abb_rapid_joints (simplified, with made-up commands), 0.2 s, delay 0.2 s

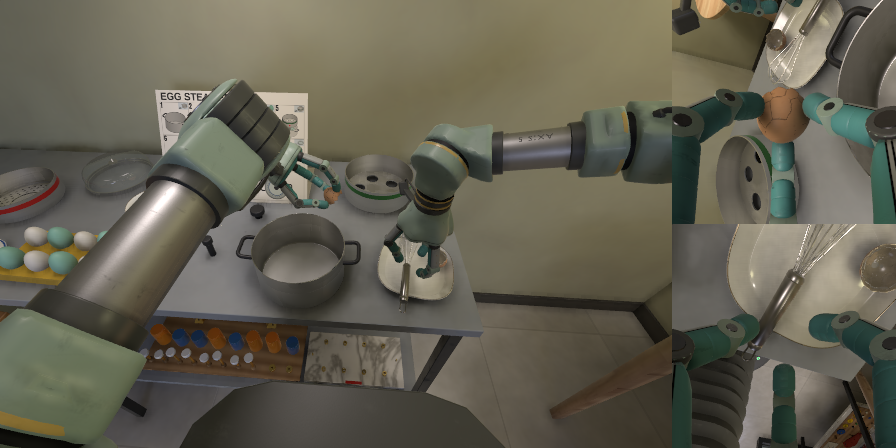R joints 106 28 -115 103 -105 83 -33, 493 -125 102, 3 0 -100, -16 -99 0, 40, tips 0 -28 147, 24 14 147, -24 14 147. L joints 103 -16 131 61 -30 -136 -25, 595 56 179, -15 -83 -54, -80 42 -42, 32, tips 0 24 147, 21 -12 146, -21 -13 146. Torso joints 378. Base. Head 4 44. Camera 109 5 566, 71 5 -70, 7 -100 0
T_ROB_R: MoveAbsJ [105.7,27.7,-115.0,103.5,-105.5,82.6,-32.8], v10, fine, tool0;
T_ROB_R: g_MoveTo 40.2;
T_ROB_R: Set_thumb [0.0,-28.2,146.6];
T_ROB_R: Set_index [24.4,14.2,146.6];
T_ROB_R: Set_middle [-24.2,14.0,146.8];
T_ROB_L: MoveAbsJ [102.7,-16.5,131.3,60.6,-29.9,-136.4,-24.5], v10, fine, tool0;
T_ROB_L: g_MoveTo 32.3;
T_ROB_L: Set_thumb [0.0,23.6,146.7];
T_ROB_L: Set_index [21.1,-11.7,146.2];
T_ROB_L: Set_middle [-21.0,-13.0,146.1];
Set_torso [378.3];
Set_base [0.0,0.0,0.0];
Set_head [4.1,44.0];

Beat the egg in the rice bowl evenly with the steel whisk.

T_ROB_R: MoveAbsJ [104.7,27.6,-115.2,103.3,-106.1,81.9,-32.3], v20, fine, tool0;
T_ROB_R: g_MoveTo 39.8;
T_ROB_R: Set_thumb [0.0,-28.0,147.0];
T_ROB_R: Set_index [24.3,14.2,146.7];
T_ROB_R: Set_middle [-24.0,14.0,146.8];
T_ROB_L: g_MoveTo 17.6;
T_ROB_L: Set_thumb [0.0,20.6,145.6];
T_ROB_L: Set_index [17.1,-9.7,145.2];
T_ROB_L: Set_middle [-17.0,-11.0,145.1];
